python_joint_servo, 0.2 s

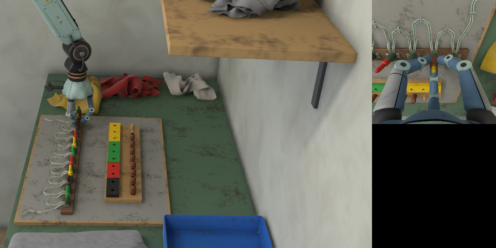R joints -19 39 107 -4 29 -37, 451 160 864, 1 0 -100, 51 86 0, 15, tips 0 -16 147, 14 8 147, -13 7 147. Torso joints 306. Base. Camera 556 -1575 1861, 13 86 -50, 99 -10 8
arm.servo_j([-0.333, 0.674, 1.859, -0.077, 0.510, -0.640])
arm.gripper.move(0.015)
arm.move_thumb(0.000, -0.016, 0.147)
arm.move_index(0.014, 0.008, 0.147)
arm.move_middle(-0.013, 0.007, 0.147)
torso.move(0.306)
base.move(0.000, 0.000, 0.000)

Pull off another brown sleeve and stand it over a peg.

arm.servo_j([-0.333, 0.675, 1.861, -0.077, 0.508, -0.639])
arm.gripper.move(0.000)
arm.move_thumb(0.000, -0.011, 0.145)
arm.move_index(0.008, 0.005, 0.144)
arm.move_middle(-0.007, 0.004, 0.144)
